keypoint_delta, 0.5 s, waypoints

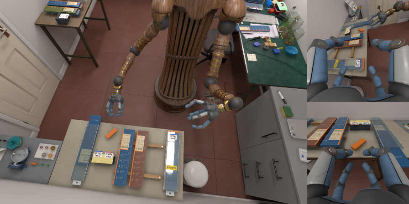R -319 1195 451, -9 39 -92, -67 65 35, 50, tips 0 -35 178, 34 0 178, 0 35 179, -35 0 179. L 259 966 355, -89 43 -15, -33 -39 86, 120, tips 0 70 179, 69 0 179, 0 -69 179, -69 0 179. Base. Camera 1262, 0 90 43, 100 0 0

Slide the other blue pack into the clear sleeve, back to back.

R630496406504534509500532527t500501500i500500500m500500500r500500500 L500500500498498504501502496t500500500i500500500m500500500r500500500
